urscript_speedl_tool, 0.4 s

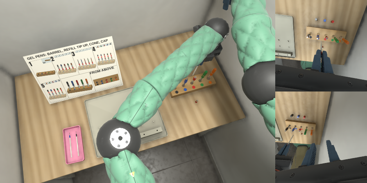R 383 655 656, 19 95 -24, 78 1 63, 30. L 273 787 452, 1 100 -3, 98 0 20, 4. Base. Camera 1068, 0 93 37, 100 0 0

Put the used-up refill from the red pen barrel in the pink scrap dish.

speedl(in_tool([0.001, -0.002, -0.001, 0.00, 0.00, 0.00]), a=5) # right
rq_move(186) # right
speedl(in_tool([-0.035, -0.259, -0.040, 0.01, -0.27, 0.00]), a=5) # left
rq_move(255) # left
set_base([0.000, 0.000, 0.000])
